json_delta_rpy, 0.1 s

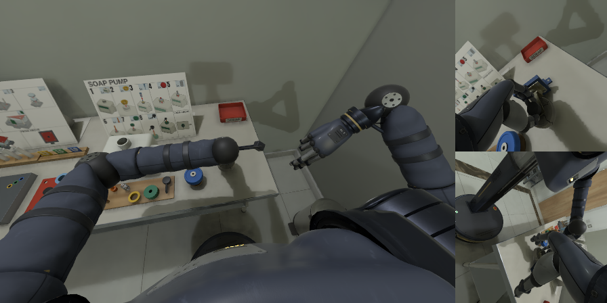R 312 -340 1004, 31 14 -94, -41 91 0, 96, tips 15 -12 123, 24 105 124, 6 106 125, -10 40 66, -21 39 60. L 439 -103 901, 0 -1 -100, -99 12 0, 24, tips 14 -26 124, 24 -65 125, 6 -65 125, -10 -43 56, -22 -42 51. Base. Head -16 55. Camera 119 -20 1415, 55 -16 -82, -27 -96 0

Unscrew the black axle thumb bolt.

{"left": {"position": {"x": -0.3, "y": 0.4, "z": 0.0}, "rotation": {"roll": 0.0, "pitch": 0.1, "yaw": 11.9}, "grip": 0.09}}
